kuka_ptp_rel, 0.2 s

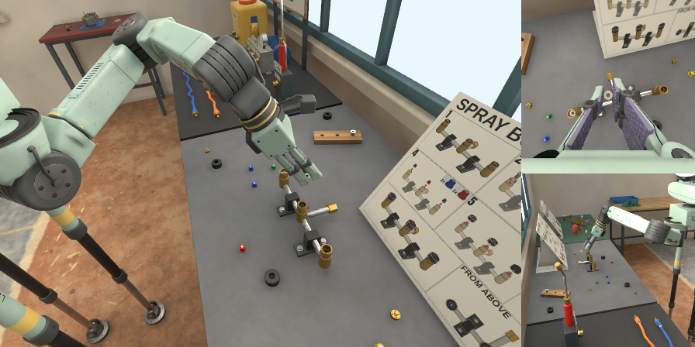R joints -55 110 74 121 92 77 -61, 727 -95 949, 51 -10 -86, -20 -98 0, 14. Torso joints 577. Base. Camera 575 -465 1313, 12 73 -68, 97 -23 -8

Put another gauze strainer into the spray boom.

PTP_REL {A1 1.46, A2 -1.01, A3 0.54, A4 2.42, A5 1.65, A6 0.16, A7 -2.44}
GRIP(9.3)
